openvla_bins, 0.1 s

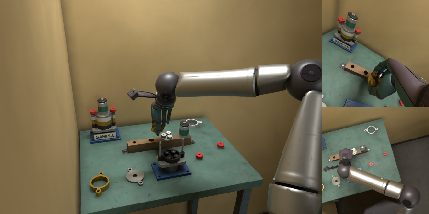R -14 75 931, -3 90 43, -13 -43 89, 38, tips 15 20 124, 21 73 126, 4 73 126, -12 66 121, -28 69 110. Base. Camera 585, 2 -90 -43

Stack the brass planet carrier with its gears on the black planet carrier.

137 139 115 128 129 128 62 128 128 128 128 128 128 128 128 128 128 128 128 128 128 128 128 128 128
